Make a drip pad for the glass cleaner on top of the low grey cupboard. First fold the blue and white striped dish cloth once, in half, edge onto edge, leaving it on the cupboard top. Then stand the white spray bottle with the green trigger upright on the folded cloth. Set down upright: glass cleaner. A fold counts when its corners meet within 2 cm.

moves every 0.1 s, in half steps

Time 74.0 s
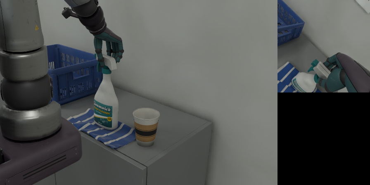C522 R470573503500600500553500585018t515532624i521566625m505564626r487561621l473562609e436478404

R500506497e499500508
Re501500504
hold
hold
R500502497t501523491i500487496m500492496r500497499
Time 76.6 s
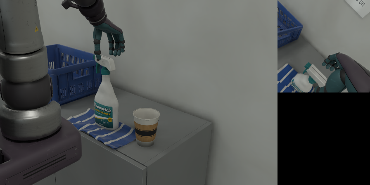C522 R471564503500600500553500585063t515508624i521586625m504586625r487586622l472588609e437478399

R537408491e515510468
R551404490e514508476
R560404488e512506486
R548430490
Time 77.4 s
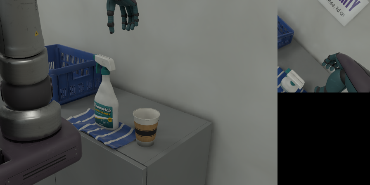C522 R482542501500600500553500585063t515508624i521586625m504586625r487586622l472588609e440480393

hold
hold
R502502499
hold
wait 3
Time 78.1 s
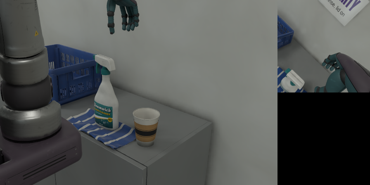C522 R482543501500600500553500585063t515508624i521586625m504586625r487586622l472588609e440480394

hold
hold
hold
hold
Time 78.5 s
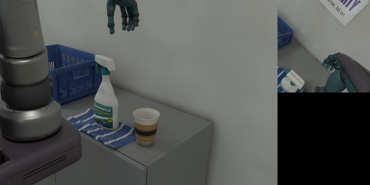C522 R482543501500600500553500585063t515508624i521586625m504586625r487586622l472588609e440480394

hold
hold
hold
hold
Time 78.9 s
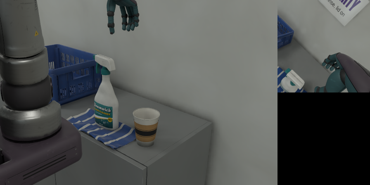C522 R482543501500600500553500585063t515508624i521586625m504586625r487586622l472588609e440480394

done
